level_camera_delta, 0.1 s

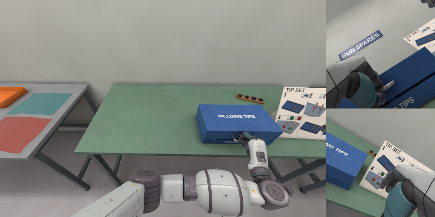R 705 435 266, 0 100 0, 18 0 98, 90, tips 21 3 153, 30 113 155, 5 113 154. L 421 563 344, 8 60 80, -6 80 -59, 0, tips 21 -50 152, 30 -64 154, 6 -62 152. Base. Head 0 44. Camera 647, 0 69 72, 100 0 0

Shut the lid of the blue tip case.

R500500500500500500501t500500500i500500500m500500500 L500502500501500500500t501494498i500508497 B500500500
